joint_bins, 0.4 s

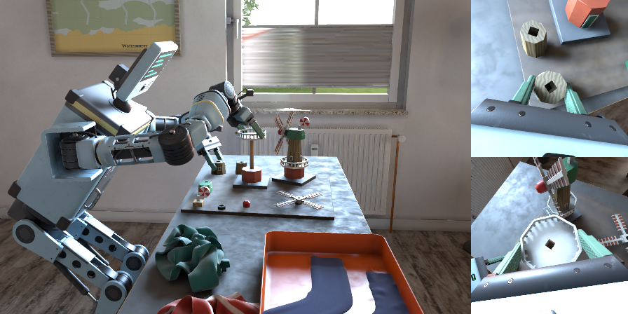R joints 130 10 -66 82 -111 81 29, 635 58 213, 50 41 -77, 65 -76 2, 103. L joints 103 59 -62 136 -117 79 45, 489 188 43, 49 -27 -83, -48 -88 0, 55. Torso joints 252. Base. Camera 730 -1661 573, -9 96 -26, 100 9 -1

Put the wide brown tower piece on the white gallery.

113 133 120 141 116 118 134 204 128 128 128 128 128 128 128 88 128 128 128 128
